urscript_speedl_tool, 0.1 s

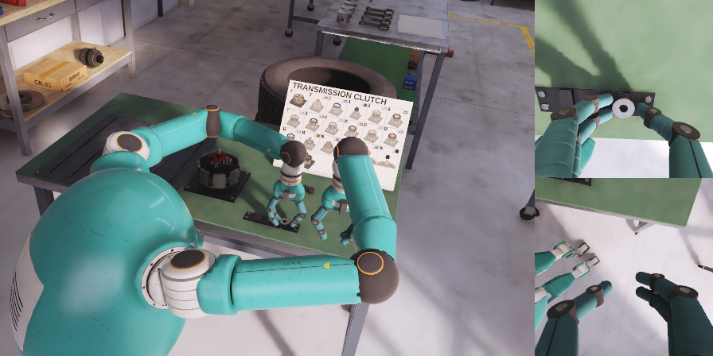R 224 773 892, 1 100 1, 100 0 -7, 32, tips 0 -25 145, 12 24 146, -12 24 147. L 128 930 1124, 0 100 -1, 96 0 -28, 31, tips 0 25 145, 12 -23 147, -12 -23 147. Base. Camera 945, 5 57 82, 100 -8 0

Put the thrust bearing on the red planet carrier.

speedl(in_tool([0.000, 0.000, 0.000, 0.00, 0.00, 0.00]), a=5) # right
rq_move(190) # right
set_thumb([0.000, 0.000, 0.000]) # right
set_index([0.000, 0.000, 0.000]) # right
set_middle([0.000, 0.000, 0.000]) # right
speedl(in_tool([0.000, 0.000, 0.005, 0.00, 0.00, 0.00]), a=5) # left
rq_move(212) # left
set_thumb([0.000, -0.025, 0.000]) # left
set_index([0.000, 0.026, -0.001]) # left
set_middle([0.000, 0.031, -0.001]) # left
set_base([0.000, 0.000, 0.00])
